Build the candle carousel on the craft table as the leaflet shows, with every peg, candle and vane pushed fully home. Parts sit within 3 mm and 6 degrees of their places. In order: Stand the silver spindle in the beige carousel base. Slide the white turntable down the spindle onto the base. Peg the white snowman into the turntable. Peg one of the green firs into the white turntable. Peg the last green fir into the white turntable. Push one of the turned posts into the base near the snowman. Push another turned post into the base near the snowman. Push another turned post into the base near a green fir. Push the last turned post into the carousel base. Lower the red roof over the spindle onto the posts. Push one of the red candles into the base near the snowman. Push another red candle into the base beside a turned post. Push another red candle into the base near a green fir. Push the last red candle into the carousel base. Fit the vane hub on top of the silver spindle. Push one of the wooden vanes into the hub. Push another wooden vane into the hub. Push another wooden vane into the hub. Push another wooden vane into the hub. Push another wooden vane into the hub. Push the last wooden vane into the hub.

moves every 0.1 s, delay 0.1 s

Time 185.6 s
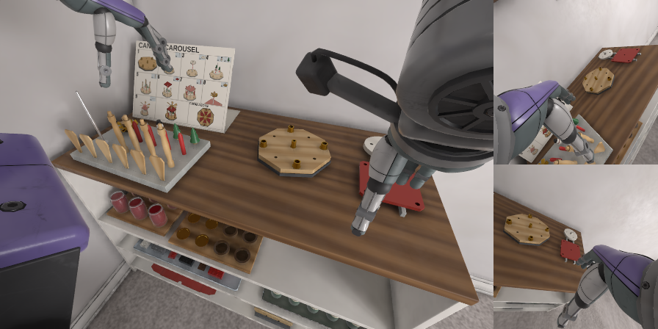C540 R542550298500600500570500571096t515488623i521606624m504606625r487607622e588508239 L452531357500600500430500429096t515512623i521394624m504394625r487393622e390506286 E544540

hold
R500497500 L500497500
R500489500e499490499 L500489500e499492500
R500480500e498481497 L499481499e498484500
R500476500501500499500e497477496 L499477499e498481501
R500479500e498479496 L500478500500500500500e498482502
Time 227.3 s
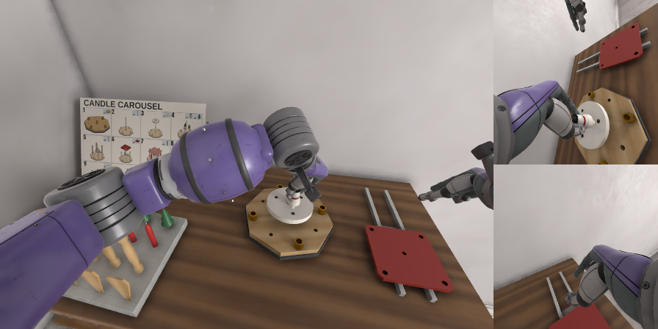C536 R605583341470581550585500552022t515521625i515573626m506543574r490540566e622527234 L531587347479594526414495450009t516471624i516439626m507455563r490457556e449556307 E509536

L500509501
L499505501500500499500
hold
hold
hold
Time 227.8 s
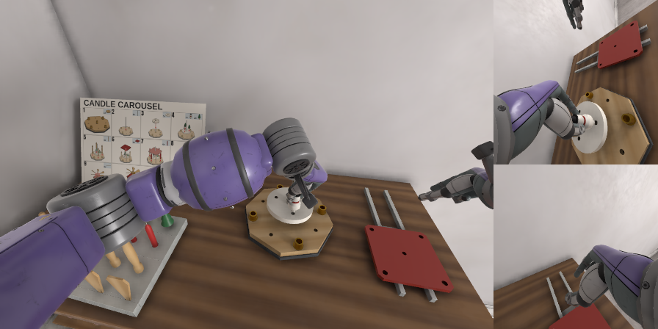C536 R605583341470581550585500552022t515521625i515573626m506543574r490540566e622527234 L532591347480594527413496451009t516471624i516439626m507455563r490457556e449558306 E509536

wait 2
L500501500
L501503500
L500504500
L500505499
L500504500
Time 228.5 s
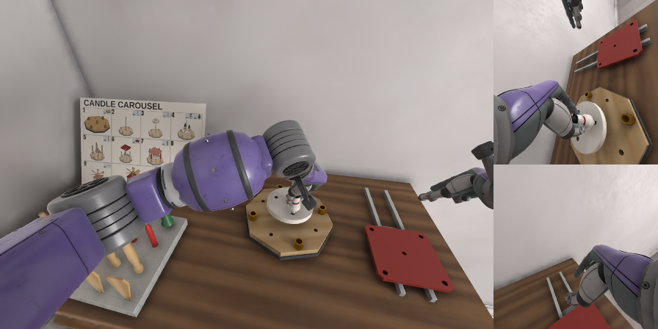C536 R605583341470581550585500552022t515521625i515573626m506543574r490540566e622527234 L532592347480594527413496451009t516471624i516439626m507455563r490457556e449559306 E509536

L500503500
L500503500
L500504499
L500505499501500501500
L500505499502500501500
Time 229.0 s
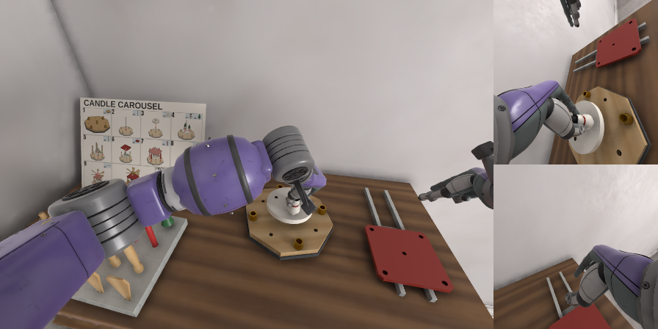C536 R605583341470581550585500552022t515521625i515573626m506543574r490540566e622527234 L532595347480594527413496451009t516471624i516439626m507455563r490457556e449560305 E509536

L501505499502500501500
L500505499
hold
hold
hold
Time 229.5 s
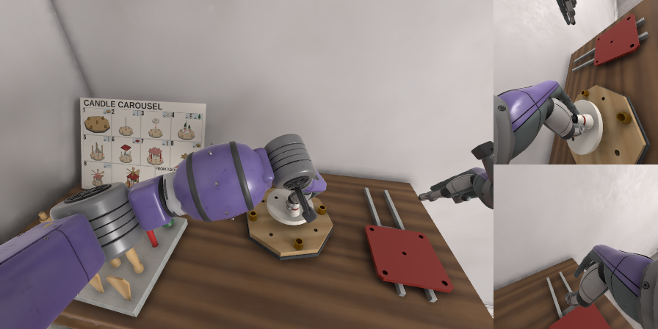C536 R605583341470581550585500552022t515521625i515573626m506543574r490540566e622527234 L532597347479593529413496451009t516471624i516439626m507455563r490457556e449561305 E509536

L500500500500499500500t501495499i500505499
Lt500499500i500501500
Lt500501500i500499500
Lt500502500i500499500
Lt500502500i500498500
Lt500502500i500497500
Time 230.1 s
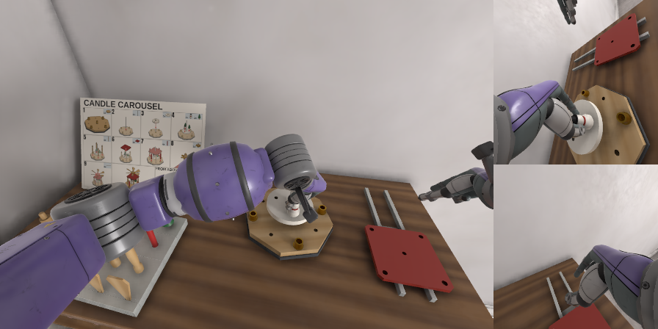C536 R605583341470581550585500552022t515521625i515573626m506543574r490540566e622527234 L532596347479593529414496450013t515473625i516437626m507455563r490457556e449561305 E509536

Lt500507500i500491500m500500502r500501503
Lt500505500m500501506r500503506
Lt500503500r500503507
Lm499500506r500501506
L501499499m499501505r500500504
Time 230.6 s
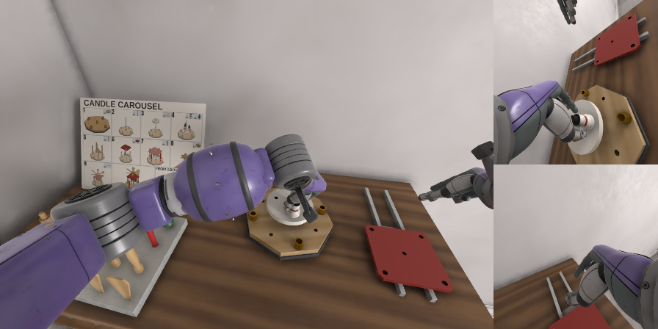C536 R605583341470581550585500552022t515521625i515573626m506543574r490540566e622527234 L532597347479593529414496450022t515479625i516428626m507456568r490460561e449561305 E509536

L505495494m500501505
L508489488i499501499m500500502r500500502
L508484482m500500501
L500482481500499500500
L479483486500497500500m500500501
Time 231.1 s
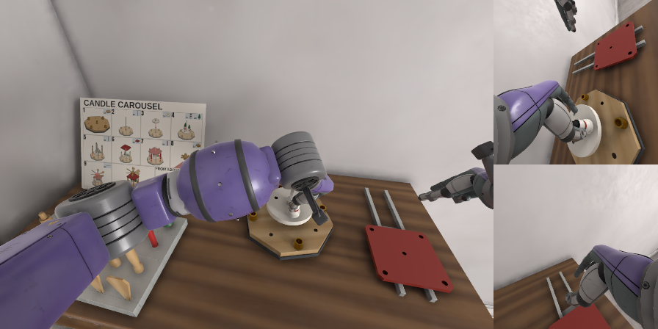C536 R605583341470581550585500552022t515521625i515573626m506543574r490540566e622527234 L534592342479593529414496450021t515479625i515429625m506456574r490460566e451560305 E509536

L458485492500496500500e462494499
L445489498500496499500e450494495
L440492502500495499500t500498500
L439496504499494500500t500494499i501504500m500500499r500500499
L439498506500494500500t500499500i500499500m499500500r501500500
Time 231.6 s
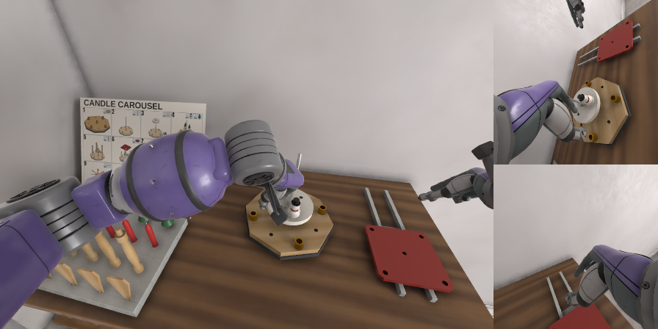C536 R605583341470581550585500552022t515521625i515573626m506543574r490540566e622527234 L513585339478593528417498444021t515478625i515428625m506456574r490460566e431558303 E509536

L438500507500494499500i500501500m500500501r501500500
L438501508500493499500m500500501r500500501
L439503509499493499500r499500500e453487471
L442506509500494500500
L440508510500494500500
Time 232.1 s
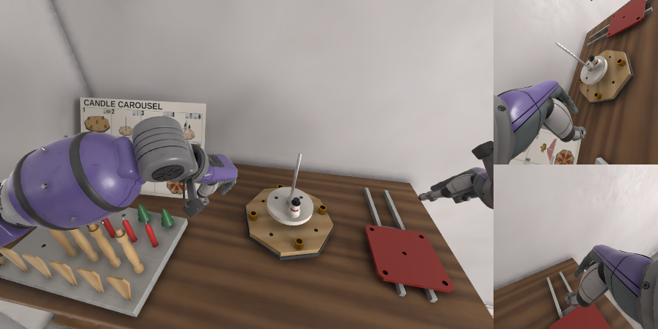C536 R605583341470581550585500552022t515521625i515573626m506543574r490540566e622527234 L480585343477594526424499435019t515477625i515430625m506457575r490460566e404555290 E509536

L443512509500495499500
L451516509500496499500
L462519508500497500500
L476519506500498500500
L488516504
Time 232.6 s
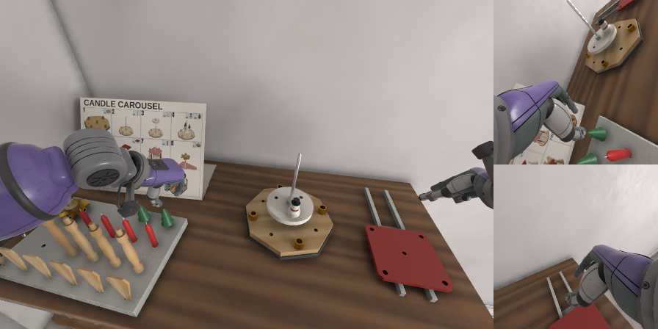C536 R605583341470581550585500552022t515521625i515573626m506543574r490540566e622527234 L453592348476594524430500429019t515477625i515430625m506457575r490460566e388550275 E509536

L495513502
L499509501
hold
hold
hold
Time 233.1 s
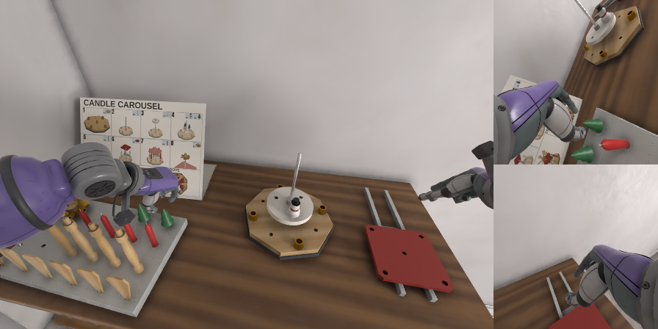C536 R605583341470581550585500552022t515521625i515573626m506543574r490540566e622527234 L450598349476594524430500428019t515477625i515430625m506457575r490460566e387551273 E509536

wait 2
L499508501
L497516502500499500500
L497519502
L498517502
L498514501
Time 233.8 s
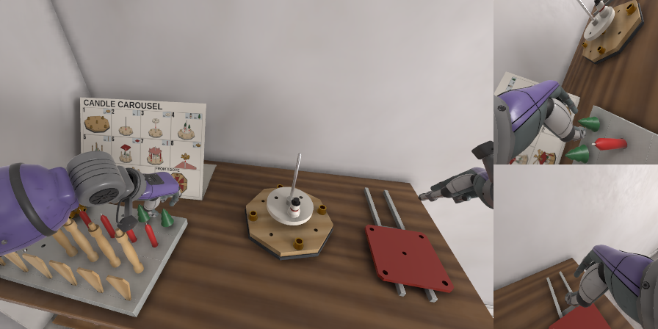C536 R605583341470581550585500552022t515521625i515573626m506543574r490540566e622527234 L449604350476594523431500428019t515477625i515430625m506457575r490460566e387553273 E509536

L498511501t500496500i500502500
L499506501t500494500i500504500
L500504500
L500501500t500495500i500504500
L500500500t500495500i500504500
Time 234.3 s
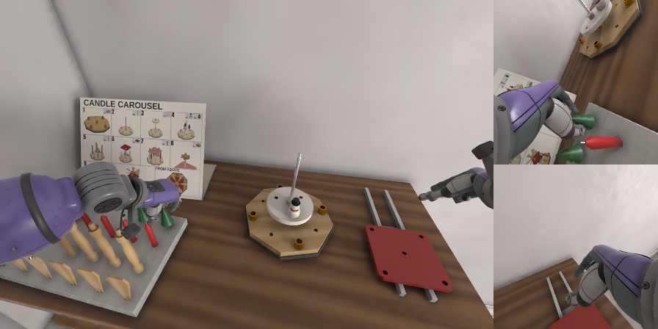C536 R605583341470581550585500552022t515521625i515573626m506543574r490540566e622527234 L448608350475594523431500427012t515472625i516433625m506457575r490460566e388554272 E509536

Lt500495500i500504500
Lt500495500i500504500
Lt500495500i500505500
Lt500498499i500502499
Lt500494498i500506498m500500498r500500499
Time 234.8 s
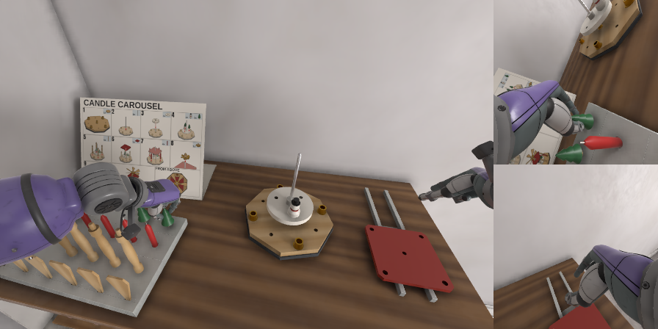C536 R605583341470581550585500552022t515521625i515573626m506543574r490540566e622527234 L448608350475594524431500427005t515466625i515437626m506457575r490460566e388554272 E509536

Lt501491497i501508497m500500497r500500497
L500499500m500500497
L500492500i501508498m500500497r500500497
L501484501m500500497r500500497
L509483507m500500497
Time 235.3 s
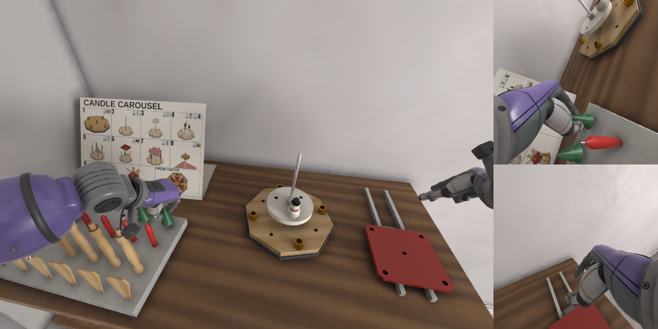C536 R605583341470581550585500552022t515521625i515573626m506543574r490540566e622527234 L448607350475594524431500428004t515466624i515438625m506456571r490460563e387554272 E509536

L519485516m500500497r500499497e514502520
L532488526
L543489533m500500497r500499497
L550491535
L553490535m500500497r500499498
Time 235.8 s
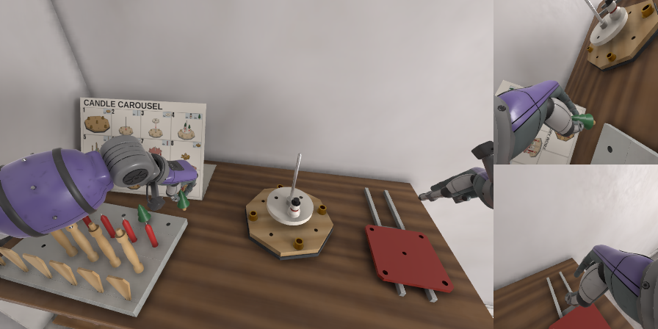C536 R605583341470581550585500552022t515521625i515573626m506543574r490540566e622527234 L461600360476594523431500427004t515466624i515438625m506456567r490459559e398556284 E509536

L554490534
L554489531500501500500m500499498r500499498
L548490526499506499500
L541491521498513496500
L527494514495523492500
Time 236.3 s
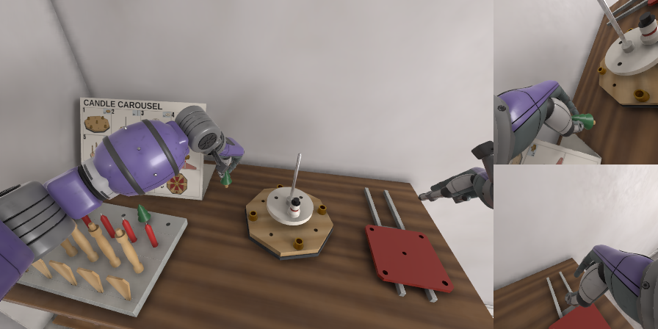C536 R605583341470581550585500552022t515521625i515573626m506543574r490540566e622527234 L489594377477595522428499430004t515466624i515438625m506455564r490457556e426557302 E509536

L519495510493530490500
L522493511494527489500
L529492512496517492500
L529494508500495500500
L524495504504474507500
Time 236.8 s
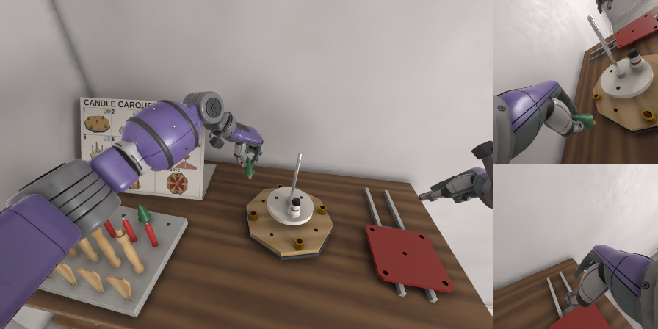C536 R605583340470581550585500552022t515521625i515573626m506543574r490540566e622527234 L506590383499599517407506464004t515466624i515438625m506455564r490457555e444552308 E509536

L519495502508464509500
L519495502509463509500e524491504
L524495503508466509500
L532491501507472507500
L543487493505484505500
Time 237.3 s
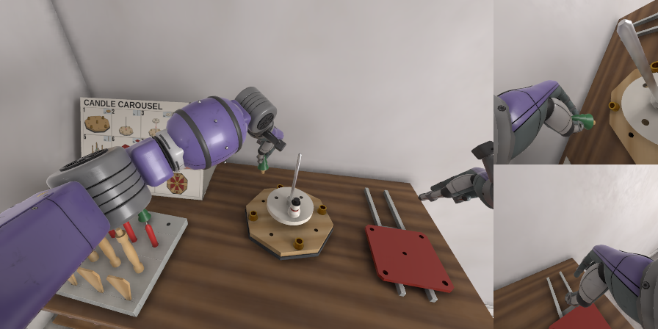C536 R605583341470581550585500552022t515521625i515573626m506543574r490540566e622527234 L516588385475595520439500421004t515466624i515438625m506455564r490457555e455548309 E509536

L550484483503494502500e546482494
L547485467e526480497
L537491455e509483501
L520505456e496496502
L510513462
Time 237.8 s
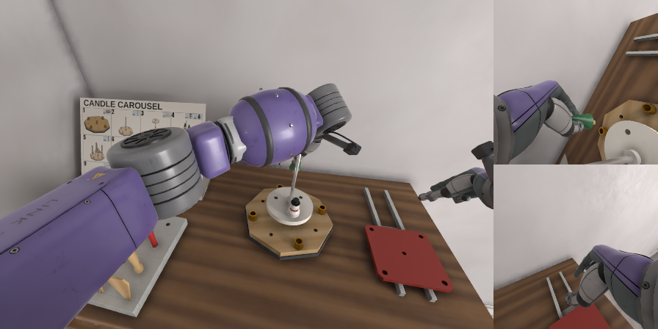C536 R605583341470581550585500552022t515521625i515573626m506543574r490540566e622527234 L538582372468593520451502413004t515466624i515438625m506455564r490457555e473540307 E509536

L502518477
L500516491
L500513498
L500509500
L499505500
